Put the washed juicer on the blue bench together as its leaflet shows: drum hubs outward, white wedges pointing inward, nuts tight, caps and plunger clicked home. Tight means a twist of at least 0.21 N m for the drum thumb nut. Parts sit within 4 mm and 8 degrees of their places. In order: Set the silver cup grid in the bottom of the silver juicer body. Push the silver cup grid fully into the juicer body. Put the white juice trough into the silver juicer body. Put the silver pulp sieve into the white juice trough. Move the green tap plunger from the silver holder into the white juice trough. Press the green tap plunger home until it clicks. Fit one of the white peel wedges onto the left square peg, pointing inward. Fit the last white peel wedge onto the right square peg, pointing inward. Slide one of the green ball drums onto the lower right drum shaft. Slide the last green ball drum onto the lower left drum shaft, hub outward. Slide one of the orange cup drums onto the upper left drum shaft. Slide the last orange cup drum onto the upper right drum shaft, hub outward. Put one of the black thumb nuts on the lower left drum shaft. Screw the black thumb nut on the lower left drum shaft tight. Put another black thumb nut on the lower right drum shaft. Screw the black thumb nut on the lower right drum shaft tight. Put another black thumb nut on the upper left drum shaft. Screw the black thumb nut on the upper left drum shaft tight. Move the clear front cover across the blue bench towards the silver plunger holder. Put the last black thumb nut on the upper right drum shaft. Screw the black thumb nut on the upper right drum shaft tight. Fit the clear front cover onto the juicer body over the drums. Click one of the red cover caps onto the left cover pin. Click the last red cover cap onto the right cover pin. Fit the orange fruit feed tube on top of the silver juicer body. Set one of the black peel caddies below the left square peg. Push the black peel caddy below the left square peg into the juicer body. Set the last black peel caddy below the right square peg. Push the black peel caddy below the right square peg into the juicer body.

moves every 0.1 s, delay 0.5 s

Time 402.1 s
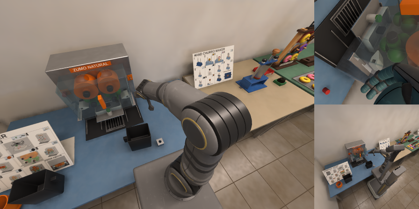C551 R483630371540571558408528529038t513514605i518565605m504565606e522549279

R498559551498509509500
R498559549500507506500
R496560545502507506500
R493558540504508506500
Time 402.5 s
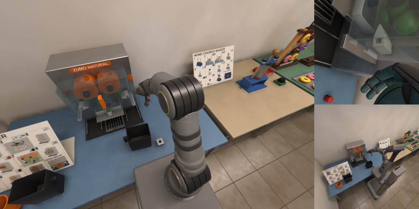C551 R480647388536583544412514546038t513514605i518565605m504565606e513556300

R493542527504506505500
R495523514
R497508504502501501500
R499502501
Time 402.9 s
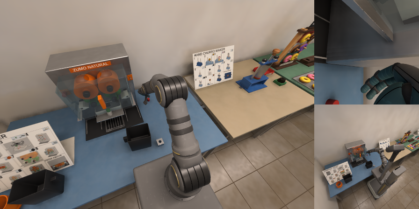C551 R479666405531588535417507556038t513514605i518565605m504565606e510572319

hold
hold
R503511503
R506522507
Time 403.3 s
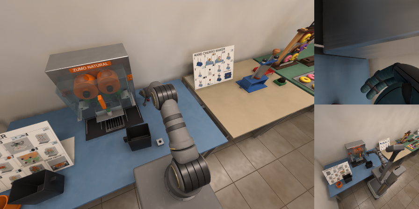C551 R478681415529589536422501562038t513514605i518565605m504565606e507588327

R509529509
R509527510
R507522508
R506516507
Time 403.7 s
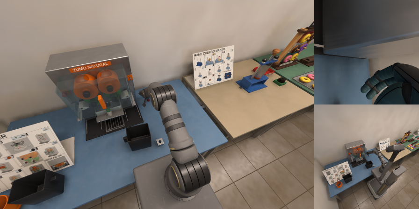C551 R477682416529588536422500563038t513514605i518565605m504565606e506588328

R504510504
hold
hold
hold
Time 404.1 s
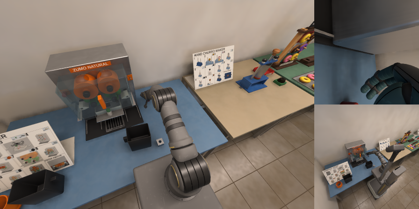C551 R479690418529588536422500563038t513514605i518565605m504565606e507595331

hold
hold
hold
R499500500
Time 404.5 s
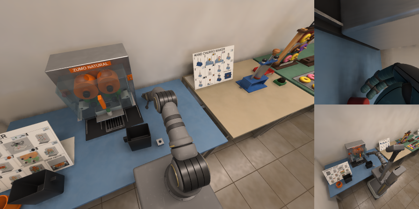C551 R481694420529588536422500563038t513514605i518565605m504565606e509600332

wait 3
Rt500504500i500497500m500497500
Rt500506500i500495500m500494500
Rt500506500i500495500
Rt500505500i500495500m500494500
Rt500505500i500495500m500494500
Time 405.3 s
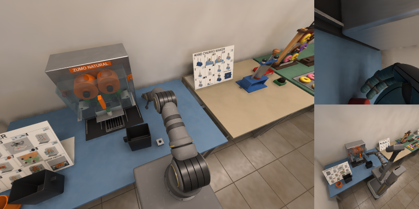C551 R480694420529588536422500563038t513514605i518565605m504565606e508600332

Rt500505500i500495500m500494500
Rt500505500i500495500m500494500
Rt500502500i500495500
Rt500499500i500495500m500499499
Ri500495500
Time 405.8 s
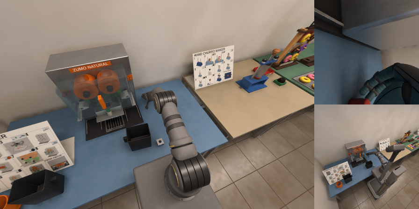C551 R480694420529588536422500563026t513520605i518559605m504558606e508600332

Ri500495500
Rt500506498i500499499m500497499
Rt501510498i499498499m500496499
Rt501508498i499499499m500497499
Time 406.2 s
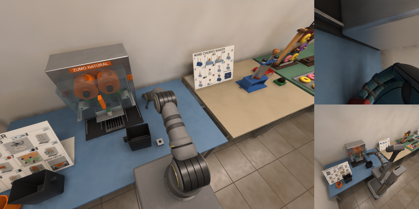C551 R480694420529588536422500563017t513524605i518553605m504553606e508600332

R500497499t500507499i500497499
R500489499
R500482500
R501483500t500507498
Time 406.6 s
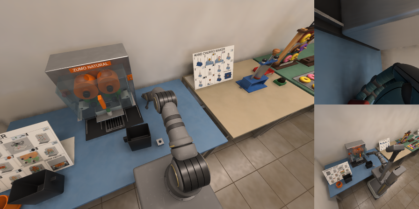C551 R480694420529588536422500563016t513522605i518549606m504553605e508600332

hold
hold
hold
hold
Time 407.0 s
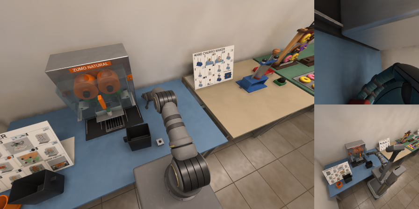C551 R480693419529588536422500563015t513524605i518550605m504553605e508599332

R502479498505492493500
R505460496509483486500
R507444492513476481500
R508440489514474479500i499496499m500496499
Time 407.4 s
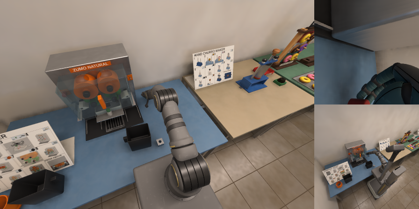C551 R481689419529588536422500563015t513524605i518550605m504553605e509596331

R506440486514474478500t500508498
R505442484514474477500t500509498i499495498m500495498
R503445483514474477500i500495498
R502448482514473477500
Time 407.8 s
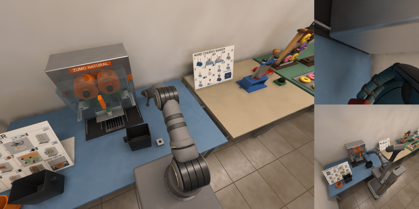C551 R482682419532583545416504554015t513524605i518550605m504553605e509591330

R501451481514473478500
R500454480514473478500
R499457479514473478500e521475473
R497461479514474478500e521478475
